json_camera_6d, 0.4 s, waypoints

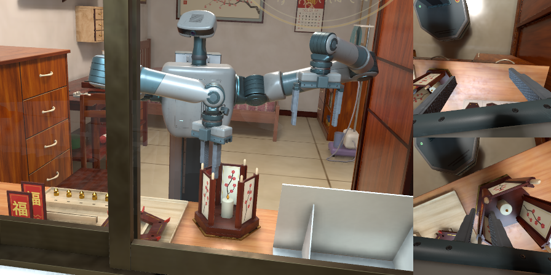R 10 118 1371, -4 96 28, 78 21 -59, 32. L 360 -52 1419, -4 96 29, 100 3 6, 128. Base. Camera 655, 4 -96 -28
{"right": {"position": [0.010, 0.118, 1.371], "rotation": [0.620, -0.197, 0.759, 0.783, 0.206, -0.587], "gripper": 0.032}, "left": {"position": [0.360, -0.052, 1.419], "rotation": [-0.053, -0.288, 0.956, 0.998, 0.026, 0.063], "gripper": 0.128}, "base": [0.000, 0.000, 0.000]}

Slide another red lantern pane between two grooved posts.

{"right": {"position": [-0.001, 0.047, 1.348], "rotation": [0.621, -0.199, 0.759, 0.783, 0.203, -0.588], "gripper": 0.032}, "left": {"position": [0.361, -0.053, 1.420], "rotation": [-0.053, -0.286, 0.957, 0.998, 0.024, 0.063], "gripper": 0.128}, "base": [0.001, 0.000, 0.000]}
